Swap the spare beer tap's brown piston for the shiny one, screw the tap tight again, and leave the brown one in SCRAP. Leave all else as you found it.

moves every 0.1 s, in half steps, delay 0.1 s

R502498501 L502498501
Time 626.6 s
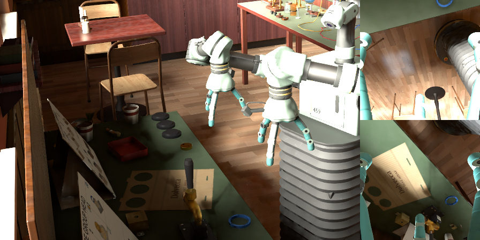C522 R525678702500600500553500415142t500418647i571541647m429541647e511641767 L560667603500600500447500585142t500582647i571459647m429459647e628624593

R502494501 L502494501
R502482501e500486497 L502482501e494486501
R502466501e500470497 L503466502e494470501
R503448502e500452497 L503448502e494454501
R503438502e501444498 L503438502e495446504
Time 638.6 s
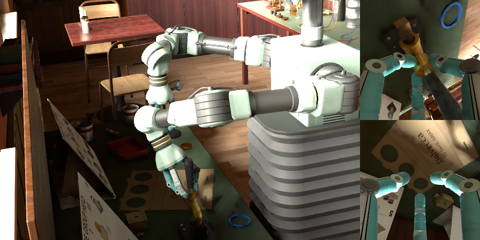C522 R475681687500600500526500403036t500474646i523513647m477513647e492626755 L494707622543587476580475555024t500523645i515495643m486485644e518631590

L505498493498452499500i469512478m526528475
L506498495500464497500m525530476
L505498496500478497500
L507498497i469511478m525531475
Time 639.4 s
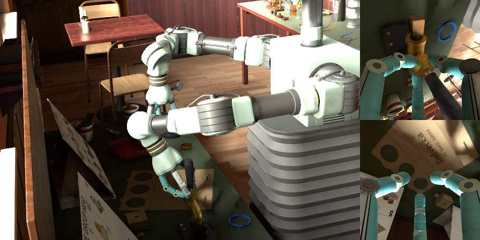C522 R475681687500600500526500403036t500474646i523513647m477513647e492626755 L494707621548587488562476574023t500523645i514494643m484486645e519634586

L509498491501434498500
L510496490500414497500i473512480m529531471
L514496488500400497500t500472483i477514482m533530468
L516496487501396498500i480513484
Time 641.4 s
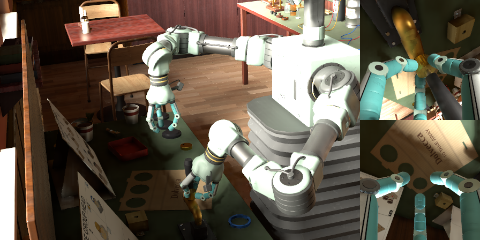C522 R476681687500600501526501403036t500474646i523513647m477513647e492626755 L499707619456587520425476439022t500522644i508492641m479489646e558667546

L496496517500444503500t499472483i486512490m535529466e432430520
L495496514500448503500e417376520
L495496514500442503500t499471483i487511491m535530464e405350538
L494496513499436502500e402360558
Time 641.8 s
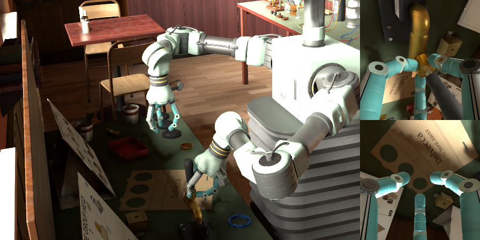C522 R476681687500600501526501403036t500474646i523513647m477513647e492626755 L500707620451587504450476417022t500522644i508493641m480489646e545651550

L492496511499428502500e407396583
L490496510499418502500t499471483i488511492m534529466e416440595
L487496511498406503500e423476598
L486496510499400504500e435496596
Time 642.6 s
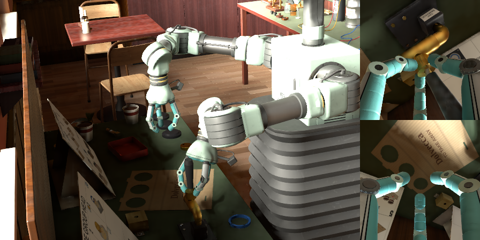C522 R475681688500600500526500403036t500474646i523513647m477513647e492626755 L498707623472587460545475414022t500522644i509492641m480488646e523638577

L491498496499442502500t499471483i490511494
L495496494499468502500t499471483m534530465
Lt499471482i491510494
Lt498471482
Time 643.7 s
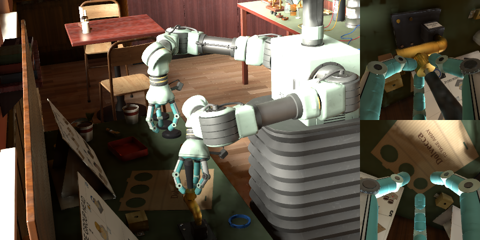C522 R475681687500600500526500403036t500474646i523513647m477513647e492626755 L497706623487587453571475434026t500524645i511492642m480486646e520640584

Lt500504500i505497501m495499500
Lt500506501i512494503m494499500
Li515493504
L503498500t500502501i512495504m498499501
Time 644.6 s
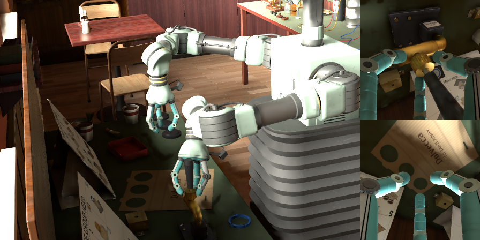C522 R475681687500600500526500403036t500474646i523513647m477513647e492626755 L497707622487587452571475434046t500531646i527485646m473484647e520640584

L505494496500548500500t500500501
L509496494502578501500
L513500492502602501500
L514500488500618500500
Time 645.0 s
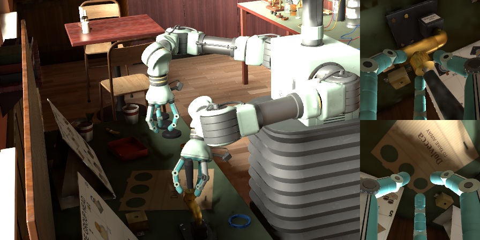C522 R475681687500600500526500403036t500474646i523513647m477513647e492626755 L497706622475587457553475419046t500531647i527485646m473484647e521638580

L512498486500622500500
L508498486500622500500
L506498487502620501500e598502379
L502498487502622501500e606496389
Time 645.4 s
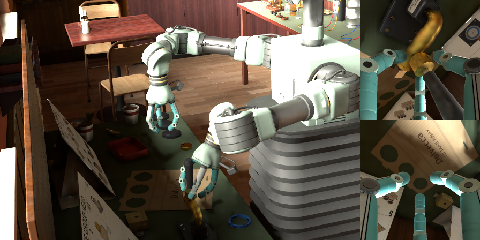C522 R475681687500600500526500403036t500474646i523513647m477513647e492626755 L498707621452587489477475406046t500531647i527485646m473484647e536637558

L501494488502620501500e602486405
Re498502496 L498486489500612500500e585472428
Re498504496 L499480492501602498500e562462454
L496480495503592500500e535448478
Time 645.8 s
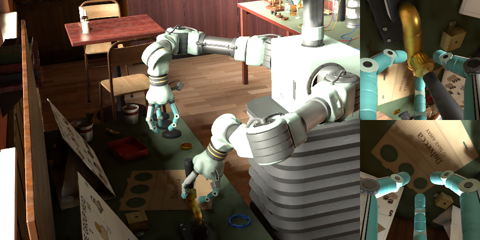C522 R475681687500600500526500403036t500474646i523513647m477513647e492626755 L498706620455587519426475438046t500531647i527485646m474484647e549634546

L495486497502582501500e513452495
L492490497502576501500
L492494497502572501500
L494498498502572501500
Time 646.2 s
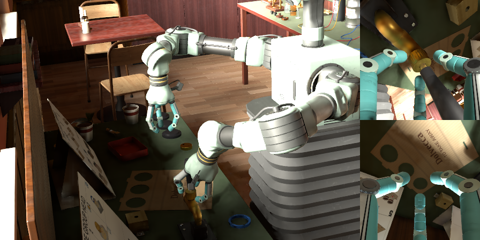C522 R475681687500600500526500403036t500474646i523513647m477513647e492626755 L497704619473587541404476489046t500531647i527485646m474484647e553625543

L496498499500572500500
L497498500500572500500
L495496504500578500500e464540523
L495500504502588501500e455550532
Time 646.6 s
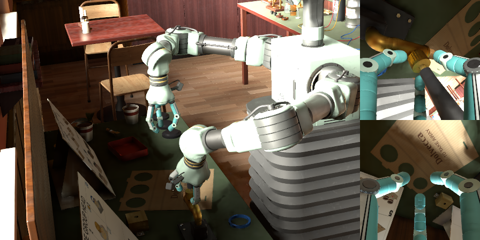C522 R475681687500600500526500403036t500474646i523513647m477513647e492626755 L496704618490587548406476525046t500531647i527485646m474484647e550626545

L492502504502596501500e438548549
L492510504500606500500e423526570
L491514509500612500500
L493512510500618500500
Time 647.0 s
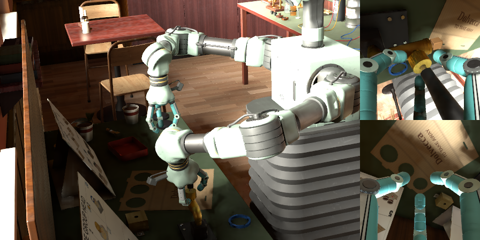C522 R475681687500600500526501403036t500474646i523513647m477513647e492626755 L495705619522587545440475576046t500531647i527485646m474484647e537634556

L495506511500622500500
L496498512502622501500
L498496513502624501500
L501498513500622500500
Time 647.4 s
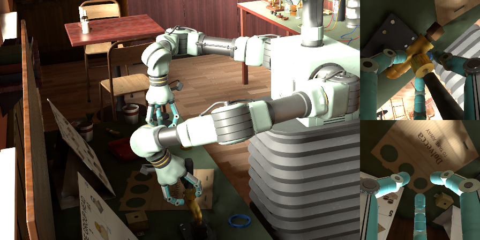C522 R475681687500600500526500403036t500474646i523513647m477513647e492626755 L495707620545586523497475597046t500531647i527485646m474484647e526631572

L502496514499624502500
L505492513500622500500
L506488512502620501500
L509494509500598500500
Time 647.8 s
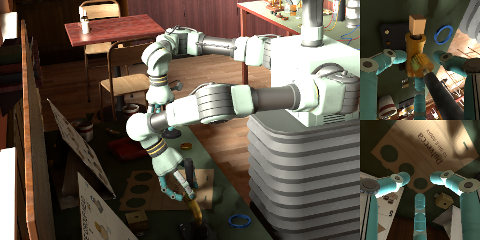C522 R475681687500600500526500403036t500474646i523513647m477513647e492626755 L495706621548587487564475573046t500531647i527485646m474484647e518625590

L508502506500570500500
L506506502500538500500
hold
hold
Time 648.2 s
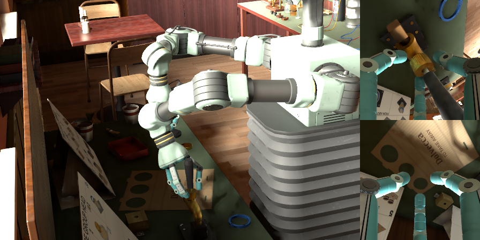C522 R475681687500600500526500403036t500474646i523513647m477513647e492626755 L495707622536586465591475532046t500531647i526485646m474484647e516620598

L504498498
hold
Lt500495500i497502501m504503500
Lt500494500m505503500
Lt500494500i496503500m505503500
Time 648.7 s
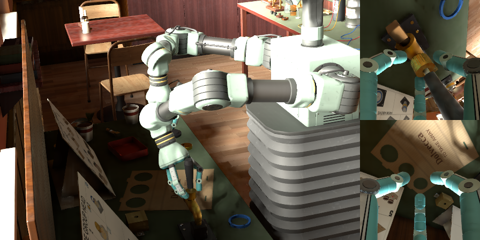C522 R475681687500600500526500403036t500474646i523513647m477513647e492626755 L495707622536587465591475532042t500528647i525485647m475486647e517620598

Lt500495500i495504500m504502500
Lt500492497i490506496m509505496
Lt500486494i484510492m517510491
L504498498500498500500i485509492m517511491
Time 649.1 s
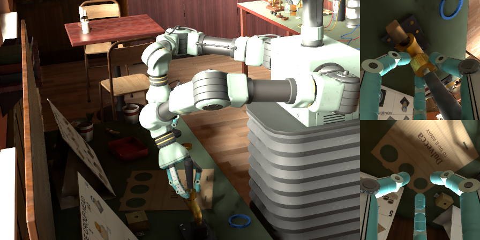C522 R475681687500600500526500403036t500474646i523513647m477513647e492626755 L495707622536587465591475532029t500523647i517490645m479487647e517620598

L501496498500484500500i490506495
L500496497500464500500t500491496i494503497m512509494
L497496493500436500500t500492496i495502498m510508495
L497496490500416500500m510509495
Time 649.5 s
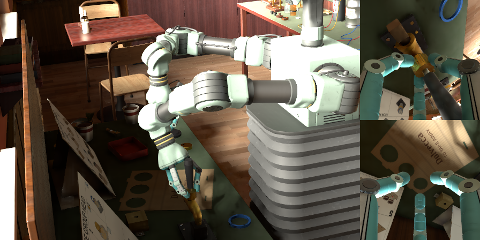C522 R475681687500600500526500403036t500474646i523513647m477513647e492626755 L495707622540586470586475544027t500523646i516491644m480487646e517622596

L498496489500404500500t500490496i493503497m511510494
L501496488500400500500t500491497i494502498m510509495
L503496490500400500500t500490496i493503497m511510494
L504496488500400500500t500491496
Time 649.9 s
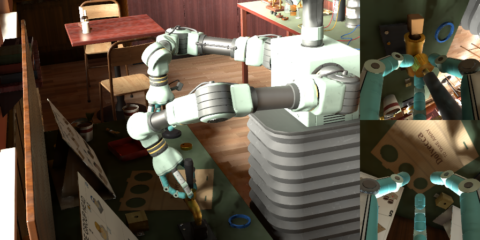C522 R475681687500600500526500403036t500474646i523513647m477513647e492626755 L495707621550586497549475584028t500523646i517491644m480487646e520628584

L505498489500400500500i494502497m510510494
L508498489500400500500i493502497
L510496490500398500500t500492497i494502498m509510495
L511496491500398500500t500491496i493503497m510511494
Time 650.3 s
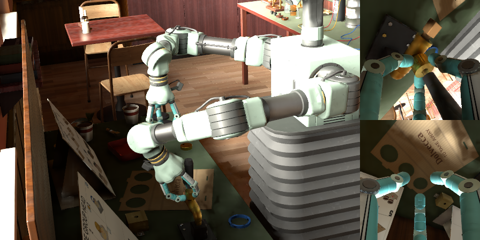C522 R475681687500600500526500403036t500474646i523513647m477513647e492626755 L495707620545587523499475597027t500522646i516490644m480487646e526631572

L512496494500398500500m511511494
L513496495500400500500t500490496i491503497m512512494e572516419
L513496495501400498500t500488495i489504495m514513492
L514496498501400498500t500486494i487506494m516514491
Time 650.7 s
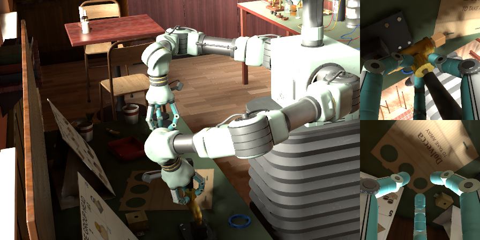C522 R475681687500600500526500403036t500474646i523513647m477513647e492626755 L496707619523587544444475579027t500523646i516490644m480488646e539635555

L513496499501404498500
L513496502500410500500i488505494m515514491
L512496504501414498500t500491497i494501498m509511495
Re498504496 L513496506501414498500i495501498e536522477
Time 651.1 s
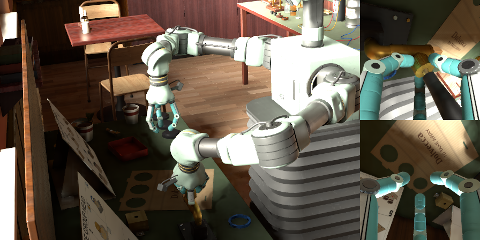C522 R475681687500600500526500403036t500474646i523513647m477513647e492626755 L497707619491587549408474529027t500523646i516491644m480488646e553636543

R502498501 L513496506501414498500t500491496m509510495e532552483
L511498508501410498500e520566492
L510498510500406500500t500490495i493502497m510511494e502558504
L510498510500402500500t500488495i491503496m511512493e479542519
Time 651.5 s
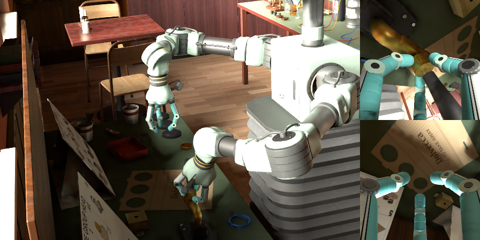C522 R475681687500600500526500403036t500474646i523513647m477513647e492627755 L498706619471587540404475485028t500523646i517491644m480489646e557642540

L509496511500398500500t500486494i489504495m514513492e453524535
L506496512500398500500t500484493i487505494m517514490e431516552
L505496513500398500500i487506494e412494565
L502496514501402498500i488505494e397448584
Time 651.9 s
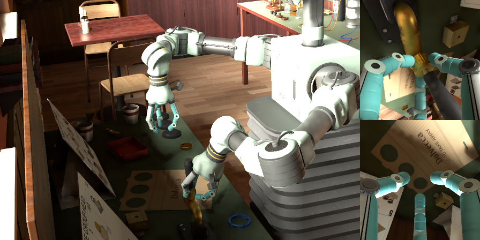C522 R475681687500600500526500403036t500474646i523513647m477513647e492627755 L498707620452587514435475429027t500523646i515491644m480489646e547648548

L501496513500404500500t500485493i489505495m516514490e391420599
L499496512498404499500e399428605
L497496510497400500500
L495496511497398500500t500486494i490504495m515514491
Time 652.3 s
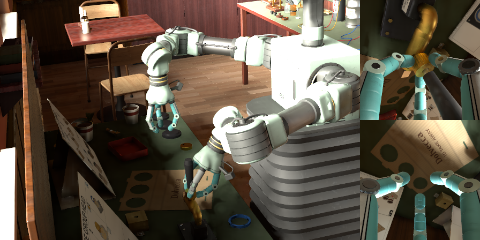C522 R475681687500600500526501403036t500474646i523513647m477513647e492627755 L498707621452587489478476406027t500523646i515491644m480489646e534638560

L496496509497396500500
L494496508498398499500
L493496507500400500500
L494496505500416500500t500487494i492503497m512513492
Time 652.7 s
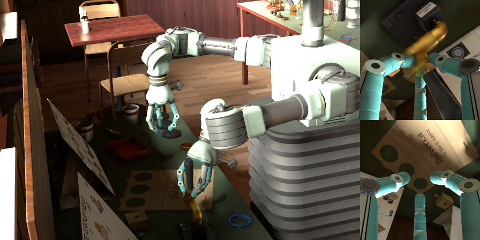C522 R475681687500600500526500403036t500474646i523513647m477513647e492627755 L498706622467587463536475410027t500523646i516491644m480489646e523638576

L496496502499438502500t500486494i490504496m514514491
L499496502500466500500t500484493i489505495m515514490
Lt500486494i491504497m514513492
L503496500500496500500t500488496i496501499m510511494
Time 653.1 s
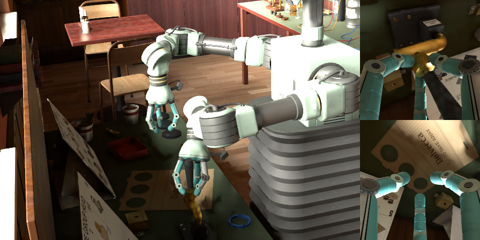C522 R475681687500600500526500403036t500474646i523513647m477513647e492627755 L497706622485587452570475433027t500523646i515491644m480489646e520640583

Lt500487495i494502498m512512493
Lt500489496i496501499m510511494
Lt500491496i497501499m509510495
Li499500499m508509495
Lt500495498i499500500m505505498
Lt500499500i499500500m501501500
Lt500501500i501500500m499500500
Lt500502500i502499500m498499500
Lt500503499i503498500m497499499
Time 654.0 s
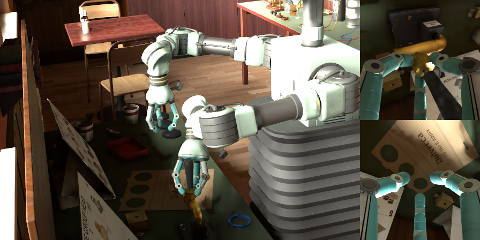C522 R475681687500600500526500403036t500474646i523513647m477513647e492627755 L497706623486587452571475434031t500526647i517490644m478488647e520640584

Lt500506500i506496501m495497500
Lt500505500i507496501
Lt500503500i506496501
Li504498501
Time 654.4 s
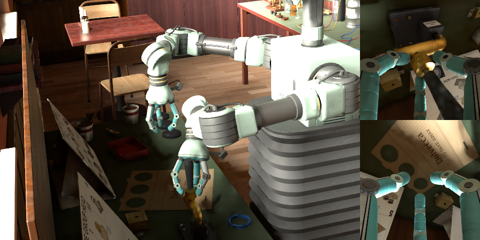C522 R475681687500600500526500403036t500474646i523513647m477513647e492627755 L497706622486587452571475434043t500531647i524486645m474485647e520640584

hold
L503496500500510500500i502499501
L506494499500530500500
L508494496500558500500
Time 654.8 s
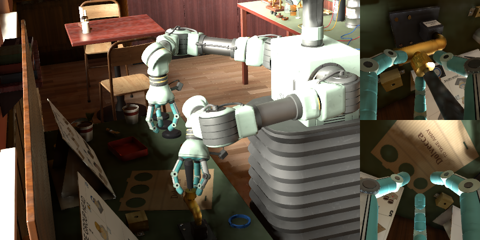C522 R475681687500600500526500403036t500474646i523513647m477513647e492627755 L497706623484587453567475430045t500531646i526485646m473485647e520640583

L513498492500586500500
L513500489500608500500
L514500488500618500500
L509498487502622501500e571490389
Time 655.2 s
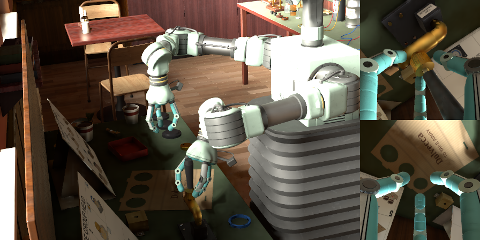C522 R475681687500600500526500403036t500474646i523513647m477513647e492627755 L498706622460587470516475405046t500531646i527485647m473485647e526637572

L509498487502622501500
L505498486500622500500
L504496488500622500500e608498390
L499492487500618500500e599486409
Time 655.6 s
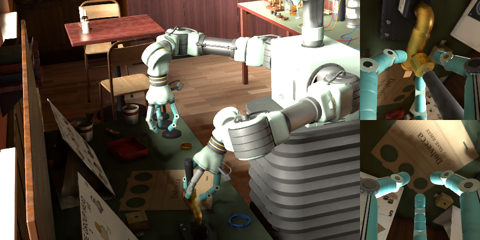C522 R475681687500600500526500403036t500474646i523513647m477513647e492627755 L498706620451587505447475419046t500531646i527485647m473485647e542636552

Re498502496 L498486489503608500500e581468435
L496480492503600500500e554454462
L495482497502590501500e530450482
Re500496497 L494486498502580501500e510456497
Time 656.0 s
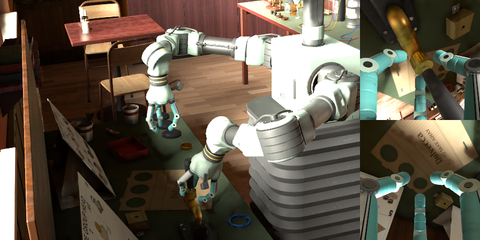C522 R475681687500600500526500403036t500474646i523513647m477513647e492627755 L498705619462587531412476460046t500531646i527485647m473485647e552632543

L494494498502572501500e495472507
L494494498502570501500
L494498498500572500500
L496498499500572500500
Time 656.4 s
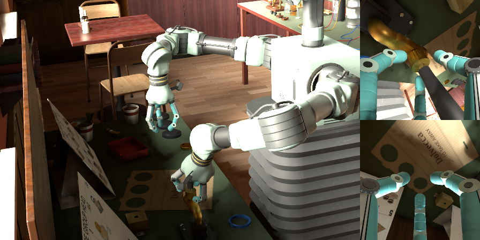C522 R475681687500600500526500403036t500474646i523513647m477513647e492626755 L497704619481587546403475507046t500531646i527485647m473485647e552625543

L496496502500574500500e470534518
L496498502502582501500e459548527
Re498502496 L495500504502594501500e447550541
L492506504502604501500
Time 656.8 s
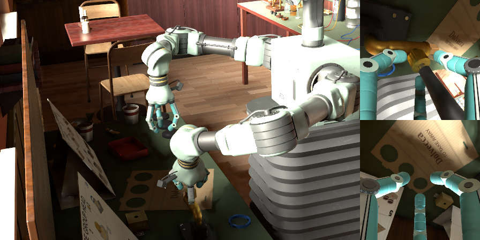C522 R475681687500600500526500403036t500474646i523513647m477513647e492626755 L496704618505587550418475551046t500531646i527485647m473485647e546632547

L493512507500610500500
L491516509500616500500
L493510510500620500500
L494502513500622503500
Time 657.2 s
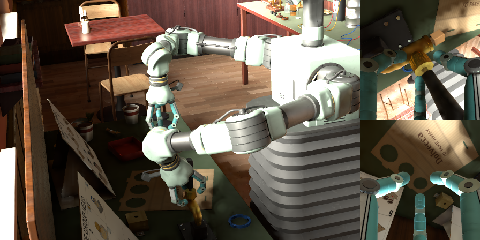C522 R475681687500600500526501403036t500474646i523513647m477513647e492626755 L495706619533586539461475589046t500531646i527485647m473485647e535633558

L496496512500622503500
L500496514499622502500
L501496513500624500500
L504494512500624500500
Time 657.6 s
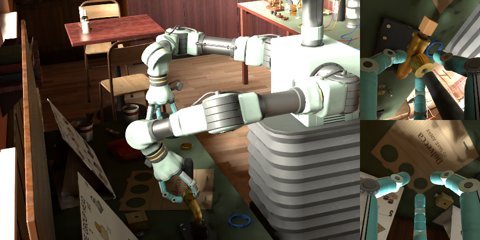C522 R475681687500600500526500403036t500474646i523513647m477513647e492626755 L495706621549587507531475592046t500531646i527485647m473485647e522629579

L506490512500624500500
L509490511500612500500
L509498509500588500500
L506504502500556500500
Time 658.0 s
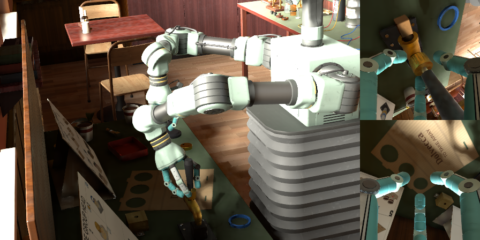C522 R475681687500600500526500403036t500474646i523513647m477513647e492626755 L495705622542587472584475548046t500531646i527485647m473485647e517622595

L506506499500528500500
hold
L503498500
hold
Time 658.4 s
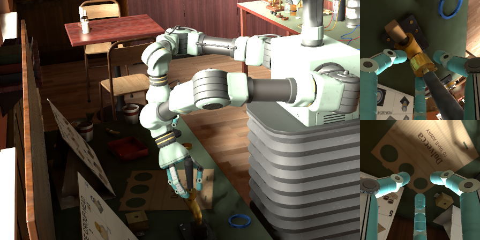C522 R475681687500600500526500403036t500474646i523513647m477513647e492626755 L495706622536586465591475532046t500531646i527484647m473485647e517620598

hold
Lt500496500i496503500m505502500
hold
Lt500496500i496503500m505502500
Lt500496500i495502500m504503500
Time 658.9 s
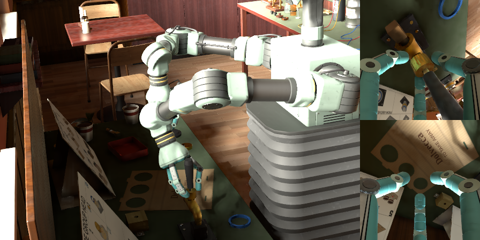C522 R475681687500600500526500403036t500474646i523513647m477513647e492626755 L495706622536586465591475532038t500528646i524487647m477486647e517620598

Lt500496500m503502500
L503498500502496501500t500497499i495502498m505503498
L502498497502482501500t500490495i487508493m515509492
L501498496500464500500t500485493i482511489m521513488
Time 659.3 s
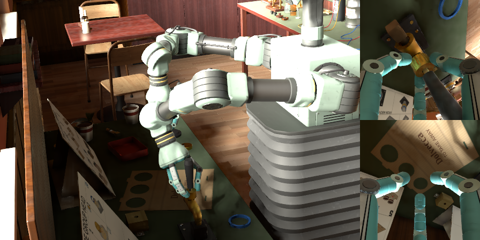C522 R475681687500600500526500403036t500474646i523513647m477513647e492626755 L495706622537587466590475535029t500524646i516490644m480487646e517620598

L499498492500438500500i486509492
L499496492500416500500t500488495i488506494m517513491
L500496490500402500500t500488495m516514491
L501496488500400500500i488504494m515514491
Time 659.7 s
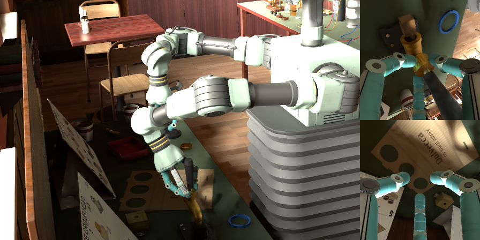C522 R475681687500600500526500403036t500474646i523513647m477513647e492626755 L494706621548587486566475571025t500523645i515493643m482487646e518624591

L504498488501400498500
L505498489500400500500t500487494i487505493m517516489
L508498489500400500500t500489496i489503495m514515492
L510496490500400500500t500487495i487504494m516516490
